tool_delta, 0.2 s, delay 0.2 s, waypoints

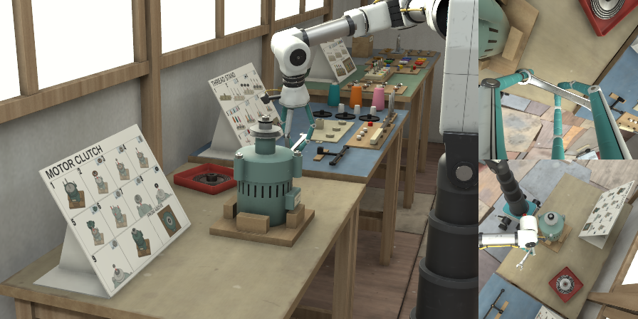R 165 542 1859, 7 97 21, 35 -22 91, 38, tips 0 -65 200, 4 2 198, -6 2 198. Base. Camera 696, 0 29 96, 100 -1 0

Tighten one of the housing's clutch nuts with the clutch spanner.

R486484404502499500484t500502500i497500499m504500499 B500501500
